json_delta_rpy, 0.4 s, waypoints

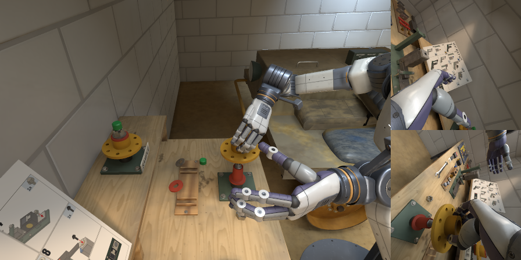R 530 -91 200, 53 -7 -85, 13 99 0, 47, tips 14 17 124, 22 77 125, 5 79 126, -13 71 121, -28 87 110. L 568 207 369, 86 -49 15, -51 -84 15, 96, tips 15 12 123, 21 -106 124, 4 -106 125, -13 -107 122, -28 -104 102. Base. Camera 647 511 658, 4 -83 -56, -100 -2 -4

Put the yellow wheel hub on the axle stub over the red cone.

{"right": {"position": {"x": -1.9, "y": 0.2, "z": -48.8}, "rotation": {"roll": -0.5, "pitch": -3.5, "yaw": 0.0}, "grip": 0.33, "thumb": {"thumb_x": 2.0, "thumb_y": 43.0, "thumb_z": -15.0}, "index": {"index_x": -2.1, "index_y": -25.3, "index_z": -6.8}, "middle": {"middle_x": 0.2, "middle_y": -16.3, "middle_z": -5.1}, "ring": {"ring_x": 0.7, "ring_y": -3.5, "ring_z": -0.7}, "little": {"little_x": 0.0, "little_y": 0.2, "little_z": 0.2}}, "left": {"position": {"x": -1.3, "y": 0.0, "z": 0.7}, "rotation": {"roll": 0.0, "pitch": -0.1, "yaw": 0.0}}, "base": {"forward": -0.3, "left": 0.0, "turn_left": 0.0}}
